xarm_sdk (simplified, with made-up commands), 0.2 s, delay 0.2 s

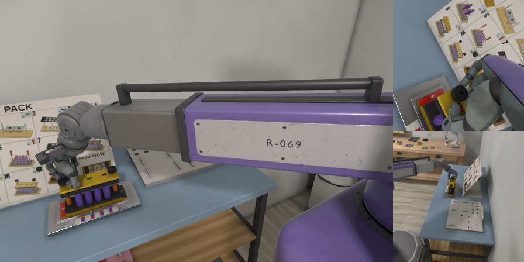R 606 457 921, -1 -2 -100, 87 49 -2, 16, tips 17 23 104, 17 72 106, 6 36 86, -8 30 75, -18 31 66. Base. Camera -9 408 1317, 79 -45 -42, -50 -87 0
arm.set_servo_cartesian([606.4, 457.4, 921.4, -179.0, 0.7, 119.5])
arm.set_gripper_position(142)
arm.move_thumb(17.2, 23.3, 103.9)
arm.move_index(16.9, 72.1, 105.6)
arm.move_middle(6.2, 35.7, 85.6)
arm.move_ring(-8.1, 30.2, 75.0)
arm.move_little(-17.6, 31.1, 65.9)
base.move(0.0, 0.0, 0.0)

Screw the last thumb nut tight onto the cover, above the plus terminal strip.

arm.set_servo_cartesian([609.9, 460.0, 922.9, -179.8, -0.3, 170.5])
arm.move_thumb(17.2, 23.4, 103.8)
arm.move_index(17.0, 72.3, 104.8)
arm.move_middle(6.2, 36.2, 86.9)
arm.move_ring(-9.1, 30.9, 76.9)
arm.move_little(-17.6, 32.2, 70.1)
base.move(0.1, -0.1, 0.0)
